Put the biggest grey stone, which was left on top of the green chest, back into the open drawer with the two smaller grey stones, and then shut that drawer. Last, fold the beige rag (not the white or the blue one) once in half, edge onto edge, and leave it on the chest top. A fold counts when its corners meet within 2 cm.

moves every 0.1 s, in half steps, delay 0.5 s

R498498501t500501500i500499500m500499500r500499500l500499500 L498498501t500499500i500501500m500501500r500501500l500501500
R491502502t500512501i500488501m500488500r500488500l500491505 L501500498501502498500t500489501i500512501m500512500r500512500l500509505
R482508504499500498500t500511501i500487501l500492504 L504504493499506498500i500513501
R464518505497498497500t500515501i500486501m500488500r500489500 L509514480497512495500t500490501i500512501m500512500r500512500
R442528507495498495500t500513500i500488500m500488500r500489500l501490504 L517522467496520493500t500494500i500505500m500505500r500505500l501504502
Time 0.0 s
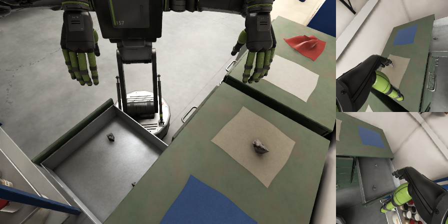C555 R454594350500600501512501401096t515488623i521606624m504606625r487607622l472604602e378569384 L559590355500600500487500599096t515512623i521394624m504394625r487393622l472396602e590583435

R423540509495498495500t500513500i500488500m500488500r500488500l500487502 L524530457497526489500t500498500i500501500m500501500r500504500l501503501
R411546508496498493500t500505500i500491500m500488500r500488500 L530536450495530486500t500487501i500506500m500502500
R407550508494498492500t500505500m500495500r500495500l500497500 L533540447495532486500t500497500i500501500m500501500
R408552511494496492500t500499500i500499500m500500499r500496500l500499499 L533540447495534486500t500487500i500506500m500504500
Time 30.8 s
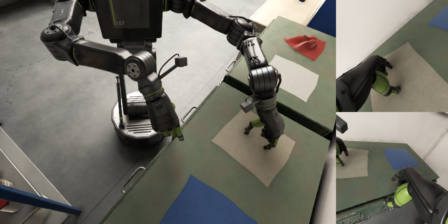C555 R516627320538592509524500403040t515509625i515585626m506543574r490540566l479539559e423593374 L585639318494600494429500571041t515492624i515415626m506456574r490460566l478461559e579600415

L495506503
L493506504502502501500
L487506509502506501500
L478506513502512501500i500501499
L471506517502518501500
L463506521502522501500
L458504524500526500500
L454504525500528500500t501502500i501501501
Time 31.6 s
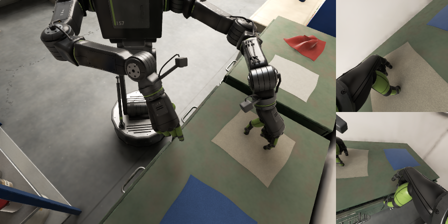C555 R516627320538592509524500403040t515509625i515585626m506543574r490540566l479539559e423593374 L585639318494600494430500571040t515491624i515414625m506456574r490460566l478461559e579600416

L452504527500528500500
L452504527500528500500t500503500i500500501
L454504525502528501500t500503500
L455504523502528501500
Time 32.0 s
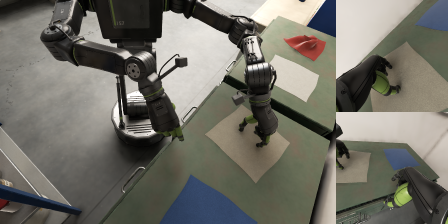C555 R516627320538592509524500403040t515509625i515585626m506543574r490540566l479539559e423593374 L579639321493600495440499580039t515489624i515415625m506456574r490460566l478461559e581601419

L459504522502526501500
L466504520502520501500t500499500
L476504514502514501500m500500499r500500499
L483504510502510501500t500498500l501500499
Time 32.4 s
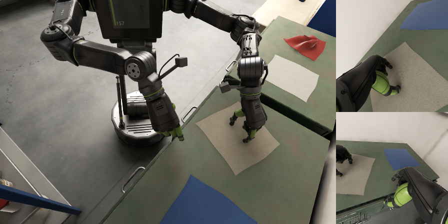C555 R516627320538592509524500403040t515509625i515585626m506543574r490540566l479539559e423593374 L570639326492600496458500591039t516490624i515415625m506456574r490460566l478461559e585602424

L488504507
Lm500500499r500500499
L495506505502502501500
hold
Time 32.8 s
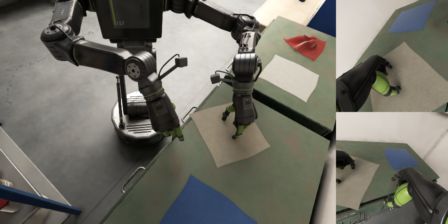C555 R516627320538592509524500403040t515509625i515585626m506543574r490540566l479539559e423593374 L562639330492600498474500596041t515491624i514414626m506456574r490460566l478461559e586603427

hold
L495504505502502501500
L494504507502504501500
L491504512502506501500
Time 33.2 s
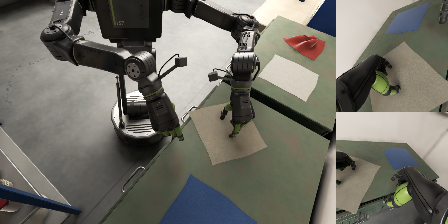C555 R516627320538592509524500403040t515509625i515585626m506543574r490540566l479539559e423593374 L561639330492600498476500597040t515490624i514414626m506456573r490460565l479461559e587603427

L488504515502506501500
L490504514502506501500
L493504511
L494498507
L495490505
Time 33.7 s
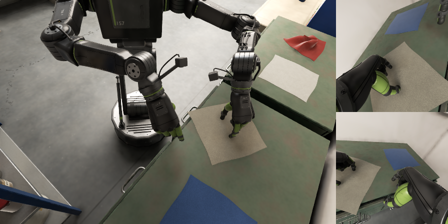C555 R516627320538592509524500403040t515509625i515585626m506543574r490540566l479539559e423593374 L561639331492600498478500597039t515489624i514414626m506456573r490460565l479461558e587603427

R503500503 L498474501
R515500506 L503458503t500502500m500500502r500500501l500500501
R530504512 L523464508499498502500
R524504511 L527480509
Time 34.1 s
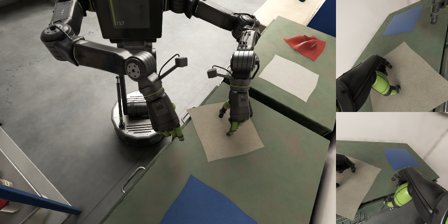C555 R516627320538592509524500403040t515509625i515585626m506543574r490540566l479539559e423593374 L560639333491600498481500598039t515489624i515414626m506456573r490460565l479461558e588603429

L513494506499498502500
hold
hold
R505500505 L505496503
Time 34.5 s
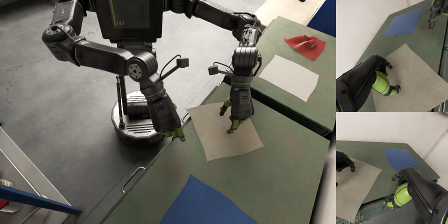C555 R517627320538592509524500403040t515509625i515585626m506543574r490540566l479539559e425593375 L560634333491600499481499598039t515490624i515415626m506456573r490460565l479461559e588602428

R522502510e529490508 L521496508499498502500
R543506516500498500500e550488513 L543496511497496505500
R561508518e564496523 L560496514497494505500
R569512522 L566496515498494506500
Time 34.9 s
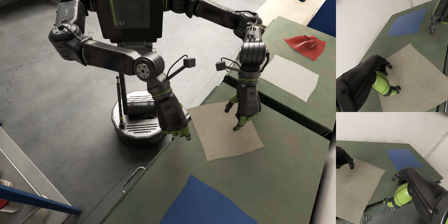C555 R521628321537592509525500403040t515509625i515585626m506543574r490540566l479539559e428593375 L564632334490599499480499598040t515491624i515415626m506456574r490460566l479461559e588601430

R563512521 L560496514497494505500
R543510516 L544498512497496505500
R527504509501498498500 L527494507
R509498504 L509494504500498500500
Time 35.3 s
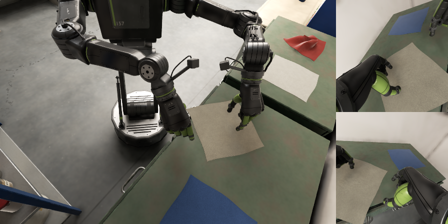C555 R526629322538592510525500403040t515509625i515585626m506543574r490540566l479539559e433591377 L568632334488599498479500598040t515491624i515415626m506456574r490460566l479461559e590601432

L499496502
hold
hold
R497500505
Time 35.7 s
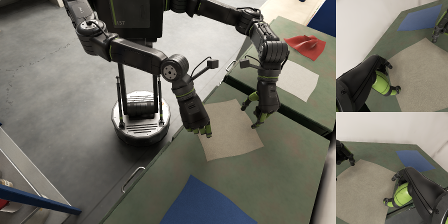C555 R539632326537592510525500403040t515509625i515585626m506543574r490540566l479539559e447592382 L581632337484599495475500597040t515491624i515415626m506456574r490460566l479461559e592601438

R495508505498502499500 L496508501
R493516504 L492518500
R491520504 L488524499
R493520504 L490522499
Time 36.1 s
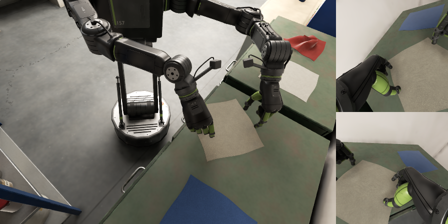C555 R541632326538592511526501404040t515509625i515585626m506543574r490540566l479539559e449592384 L582632337484599495474500597040t515491624i515415626m506456574r490460566l479461559e592601438

R495516505 L491516502
R497508503 L495508503
R499504504 L497504503
R501504504 L498504501
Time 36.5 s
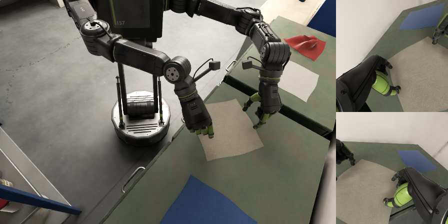C555 R541634326538592510525500403040t515509625i515585626m506543574r490540566l479539559e448593383 L582634337484599495474500597040t515491624i515415626m506456574r490460566l479461559e592602438

R499506504 L496506501
R499506504 L496506501
R499506504 L496508501
R501504502
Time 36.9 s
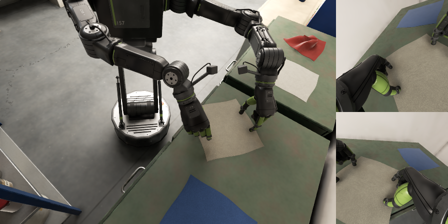C555 R540638326538592510526500403040t515509625i515585626m506543574r490540566l479539559e447595383 L581638337484599495474500597040t515491624i515415626m506456574r490460566l479461559e592603438

R499502502
hold
Li500500499
Lt500499500
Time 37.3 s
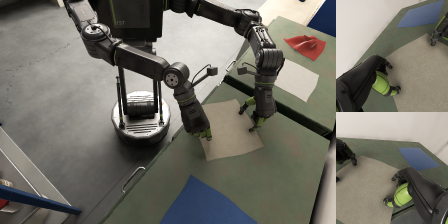C555 R541639326538592510525500403040t515509625i515585626m506543574r490540566l479539559e448596383 L581639336484599495474501597041t515492624i515415626m506456574r490460566l479461559e592603438

Lt501499501
R499504504t500501500i501500499 L497508503500500500500
L497508503502500501500t501498501i500500501
hold
R501506502
L498508501
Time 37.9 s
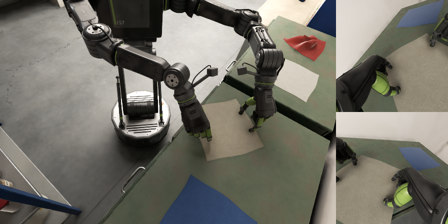C555 R541640326538592510525500403040t515508624i515585626m506543574r490540566l479539559e449596383 L581639336483599495474500597041t514492624i515415625m506456574r490460566l479461559e592603438

R499506502500500500500i499500501
hold
R499504502
Rt500505500i500495500 Lt501499499
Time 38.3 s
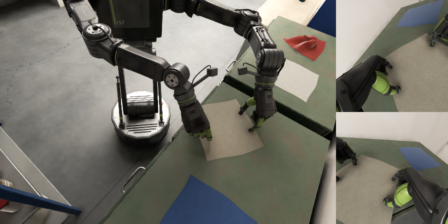C555 R541640327538592510526500403040t515509624i516585625m506543574r490540566l479539559e449596384 L581639336483598496474499597040t515491625i515416625m506456574r490460566l479461559e592603437

R499506502i500496500 Li500499499
hold
Rt499505500i500495500
Li500498500
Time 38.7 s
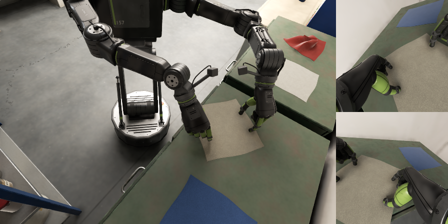C555 R541640327538592510526500403040t515509624i515585626m506543574r490540566l479539559e449597384 L581639336483598496474499597040t515491625i515416626m506456574r490460566l479461559e592603438

Ri500495500
R498508501t499504500i500495500
Rt499505500i500495500 L498508501i500499501
R498508501501500502500i500495500 Lt500500501
Rt499500500i500495500
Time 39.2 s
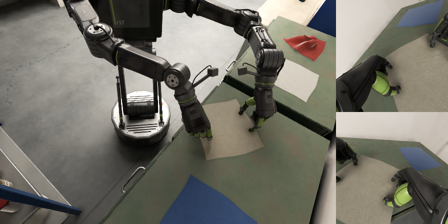C555 R542640327538592510526500403037t516511624i515582626m506543574r490540566l479539559e450597384 L581639336483598496474500597040t516491624i515416625m506456574r490460566l479461559e592603438

R497508503i499494500
hold
Ri499494500 Lt499500500
Ri499493500
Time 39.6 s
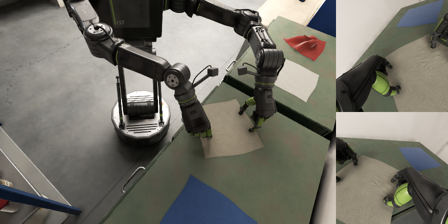C555 R542640327538592510526500403033t516511624i515577626m506543574r490540566l479539559e450597384 L581639336483598496474500597040t516491624i515415625m506456574r490460566l479461559e592603438

R497508503502500501500 L499508504
Ri500493500
Ri500492500
R495508505i501493500
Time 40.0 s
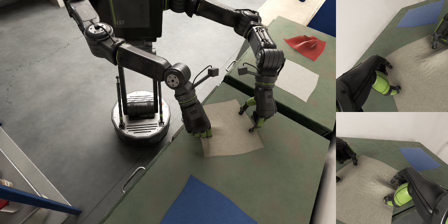C555 R542640326538592510526500403030t516513624i515573626m506543574r490540566l479539559e450596384 L581639336483598496474500597040t516491625i515415626m506456574r490460566l479461559e592603438

Ri501492499
Ri501492499 Lt499501499
L499510504
R499508504i500495500
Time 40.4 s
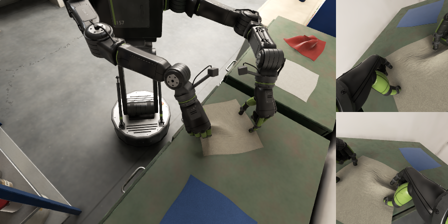C555 R542640326538592510526500403029t515512624i515567626m506543574r490540566l479539559e450596384 L581639336483598496474500597040t516491625i515415626m506456574r490460566l479461559e592603438

Ri500496500
Ri500496500 Li499500499
Ri500496499 Lt500501500
R497508503i501496499
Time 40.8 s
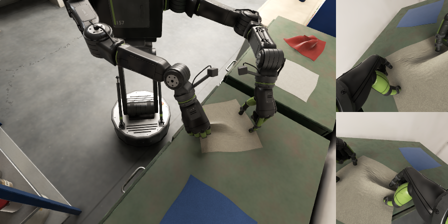C555 R541640326538592510526500403023t516512624i516558625m506543574r490540566l479539559e450597384 L581639336483598496474500597040t516491624i515415626m506456574r490460566l479461559e592603438

Ri501496499 Lt500500501
hold
Li499501501
Rt499513499i501495498m500500499r500500499 Lt500500501
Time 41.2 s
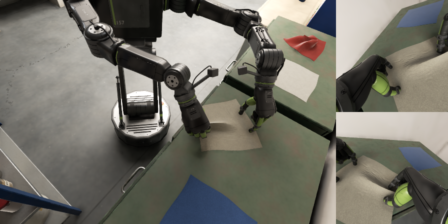C555 R541640326538592511526501403020t516512624i517552626m506543574r490540566l479539559e450597384 L581639336483598495474500597041t516491624i515415625m506456574r490460566l479461559e592603438

Rt499522497i502487494m500500497r500500497l500500498 Lt501501501
Rt500529495i503481491l500500497
Rm500500497r500500497 L499510502i500501500
R498506499t499520495i502487493m500500497r500500497l501500497 Lt501501500
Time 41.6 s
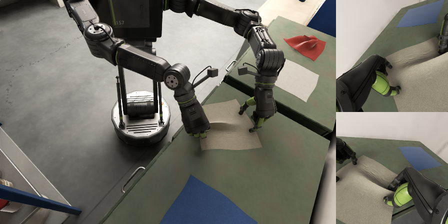C555 R541640326538592511526501403018t517513624i517548625m506543574r490540566l479539559e450597384 L581639336483598496474500597041t516491624i515415625m506456574r490460566l479461559e592603438

Rt499521494m500500497r500500497 Lt501501499
R498508501m500500497r500500497l501501498 L497508503
Rt500522494m500500497r500500497l500500498
Rt500522494m500500497l500500498
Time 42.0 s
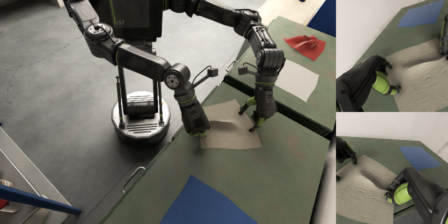C555 R541640327538592511526501403002t518525623i519540621m506544572r490540564l479539558e450597384 L581639337483598496474500597040t517491625i514415626m506456574r490460566l479461559e592603438

Rm500500497r500501497l500500498
Ri503486492m500500497 Li501500500
Rl500501499
Rm500501498r499501499l500501499
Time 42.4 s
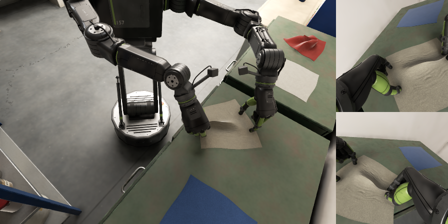C555 R541640327538592511526501403001t518525624i519540622m506544569r491540561l480539555e450597384 L581639336483598496474500597040t517491624i515415625m506456574r490460566l479461559e592603438

Rt500522494 L497508503t499500500
Rr499501499l500501499
R498506499r500502499
L498510501
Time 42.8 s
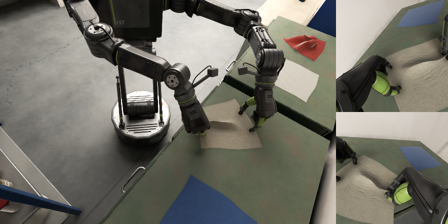C555 R541640327538592511526501403001t517526624i519541622m506544564r491541557l479540552e450597384 L581639336483598495474500597041t518492624i515415625m506456574r490460566l479461559e592603438

Rl500501500 Lt499500500
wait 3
Lt499499501
R498508499 L497508503
Lt499498501
Li499501500
L498510501
hold
Lt499500500
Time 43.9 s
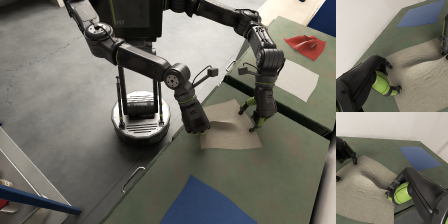C555 R541640327538592511526501403001t517526624i518541622m506545563r490543556l478542551e450597384 L581639337483598495474500596040t518491625i515415625m506456574r490460566l479461559e592603438

hold
L500498500500500500500t499500499
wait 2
Lt499501500
Li501499500
Lt499503500i501497500
Li501497500
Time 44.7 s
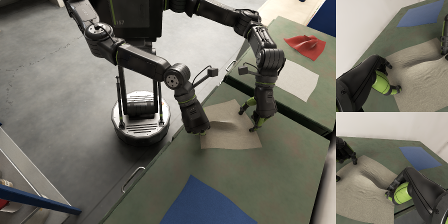C555 R541640327538592511526501403001t517527624i518541622m506545563r490543556l478542551e450597384 L581638336483598496474499597039t517491624i515416625m506456574r490460566l479461559e592603438

Li500497500
Li500497500
hold
hold
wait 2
